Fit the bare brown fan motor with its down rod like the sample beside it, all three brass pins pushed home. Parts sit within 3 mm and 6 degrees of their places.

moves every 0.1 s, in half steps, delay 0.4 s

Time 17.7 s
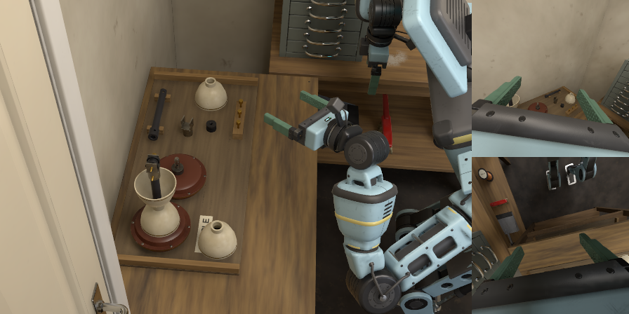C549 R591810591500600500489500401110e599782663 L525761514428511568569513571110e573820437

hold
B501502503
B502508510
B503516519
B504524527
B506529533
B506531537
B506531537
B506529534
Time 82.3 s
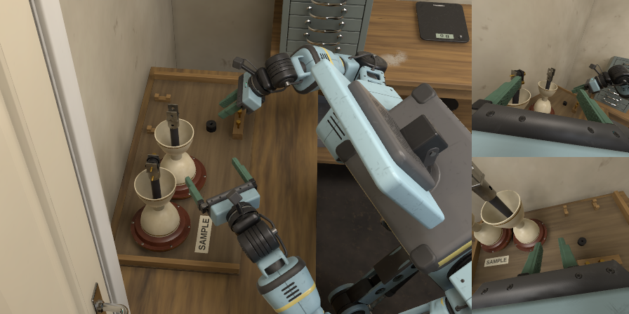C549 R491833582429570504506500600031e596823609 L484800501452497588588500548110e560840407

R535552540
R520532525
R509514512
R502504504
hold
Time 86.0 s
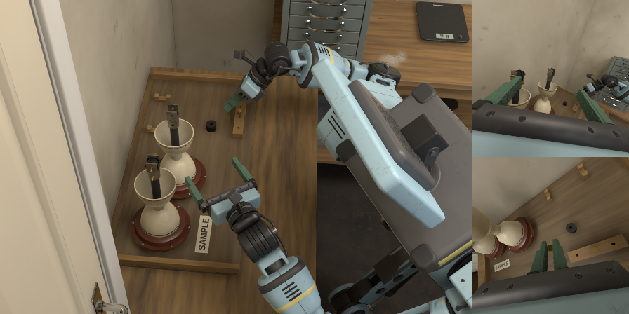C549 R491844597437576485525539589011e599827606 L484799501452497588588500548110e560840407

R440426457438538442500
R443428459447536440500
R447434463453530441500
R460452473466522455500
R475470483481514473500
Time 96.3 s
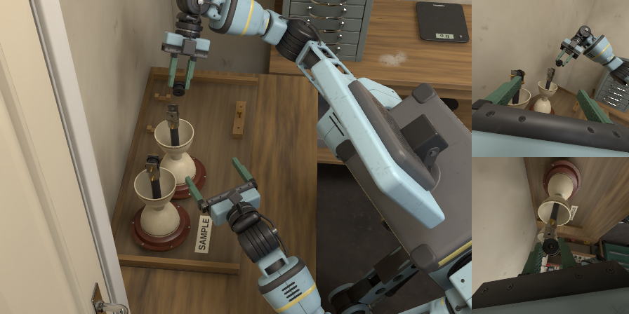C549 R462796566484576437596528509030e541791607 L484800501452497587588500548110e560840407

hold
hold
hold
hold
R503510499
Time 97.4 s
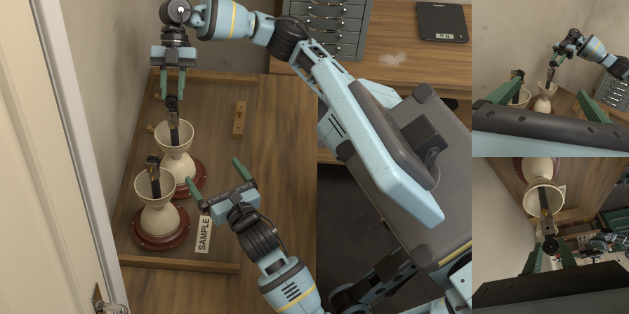C549 R460798558496571430600500494030e534786603 L484800501452497588588500548110e560840407

R500524500
R502522501
R502516501
R500508500
hold
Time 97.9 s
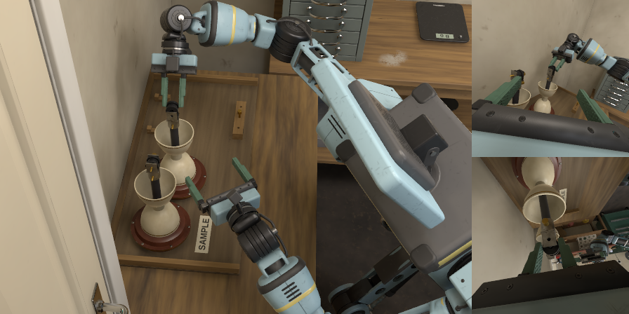C549 R460805558496571430600500494030e536788604 L484800501452497588588500548110e560840407

hold
R498502499500500500503
hold
R500500500
hold
R500498500500500500507
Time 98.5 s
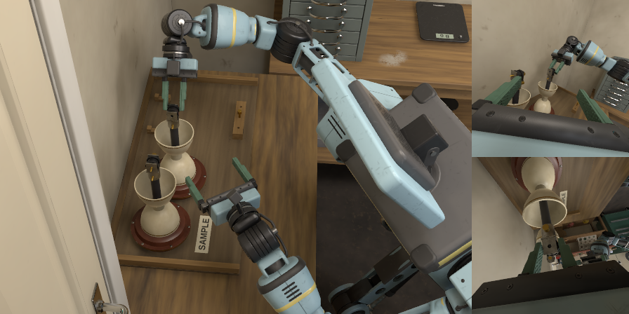C549 R460808558496571430600500494030e537789605 L485799501452497588588500548110e560840407

hold
hold
hold
hold
hold
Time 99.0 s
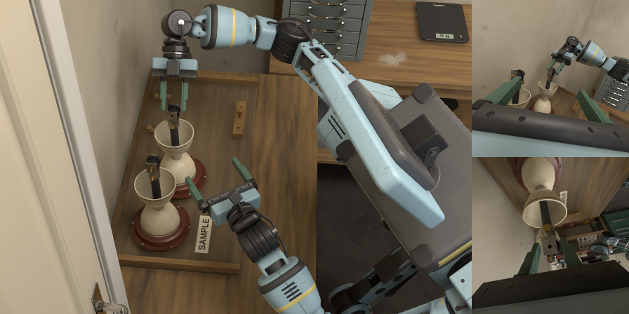C549 R460808558496571430600500494040e537789605 L485800501452497588588500548110e560840407

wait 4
R503500499
R504500500
R506500501
R506500501
hold
hold
R500500500500500500487
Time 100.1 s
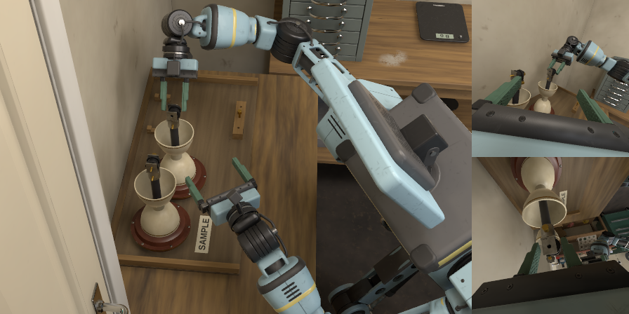C549 R460808558496571430600500494040e537789605 L484800501452497588588500548110e560840407

hold
hold
hold
hold
hold
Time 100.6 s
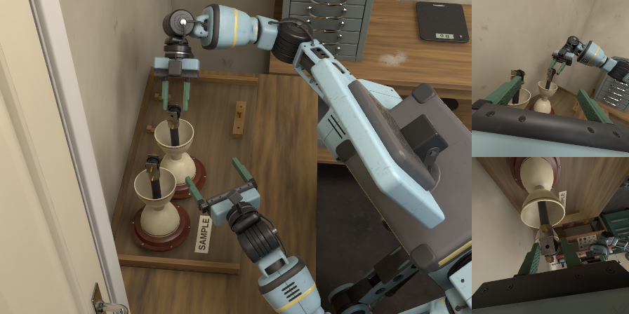C549 R461808558496571430600500494034e537790605 L484800501452497588588500548110e560840407

R498500499
R496498500
R494498499
R496500500
R497502501
R497502501500500500504
hold
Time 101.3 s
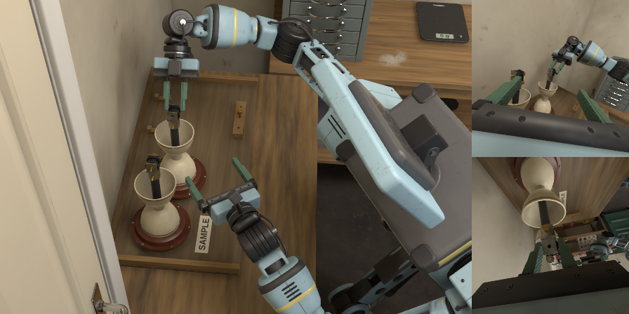C549 R461808558495571430600500494030e537789605 L484800501452497588588500548110e560840407

hold
hold
R500500500500500500507
hold
hold
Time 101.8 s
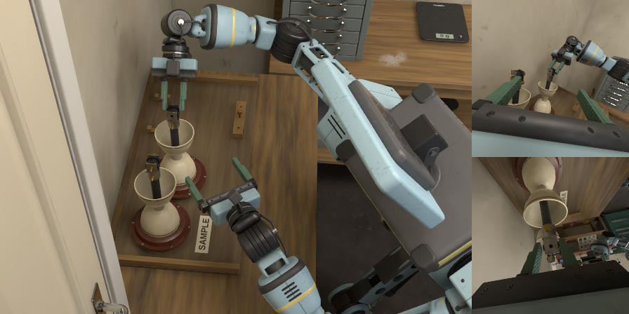C549 R460808558496571430600500494034e536789605 L484800501452497588588500548110e560840407

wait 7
R501494507
R503484515
R502470529
R503464539500500500491
R509476542504496509500
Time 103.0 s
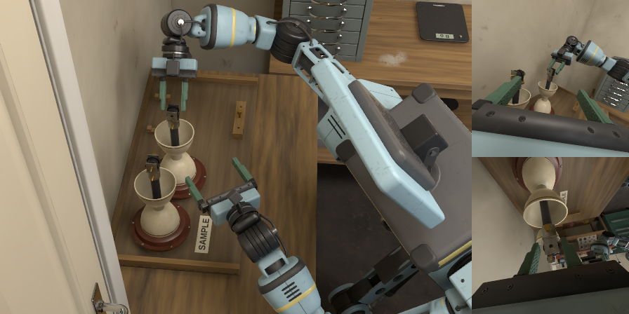C549 R460808558496571430600500494041e536789605 L484800501452497588588500548110e560840407

R520500541510492519500
R538534547521484537500
R553564553532478553500e591566542
R563580559540472559500e612576538
R568584563548468562500e620580527
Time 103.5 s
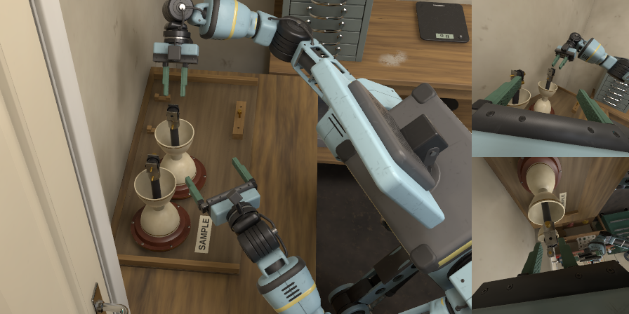C549 R461801566494571430600503495032e537788605 L484800501452497588588500548110e560840407

R568584562553466557500e621576513
R568584562556464552500e626572500
R569584564560464548500e629564488
R568582563563464543500
R569582564568464538500
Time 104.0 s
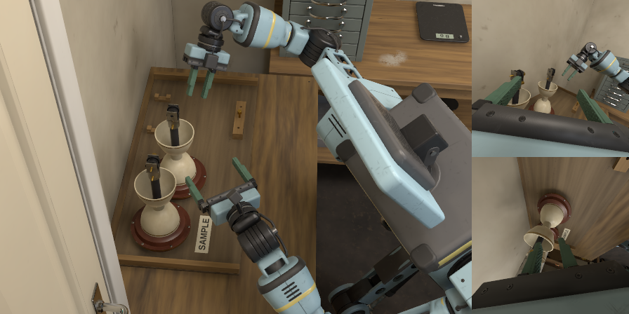C549 R475818581470582452586545524032e561805613 L485799501452497588588500548110e560840407

R569580564571466533500
R568576562572470527500
R566570558569472521500
R551554545553480512500
R532534529536488506500
